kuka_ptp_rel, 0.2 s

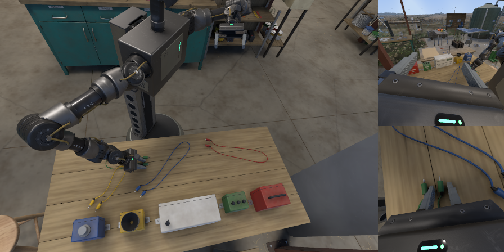R joints 49 103 -121 128 10 -4 -132, 234 -452 16, 50 36 -79, 59 -81 0, 31. L joints 99 54 -57 144 -35 -7 -66, 387 66 526, 32 -94 -11, -93 -29 -23, 110. Torso joints 734. Camera 516 -710 1020, -15 51 -85, 88 46 12

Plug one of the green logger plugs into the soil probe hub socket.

R: PTP_REL {A1 -0.01, A2 0.08, A3 0.90, A4 0.32, A5 -1.39, A6 -0.66, A7 0.65}
R: GRIP(0.0)
L: PTP_REL {A1 -0.03, A2 0.05, A3 0.01, A4 0.00, A5 0.03, A6 0.03, A7 -0.03}
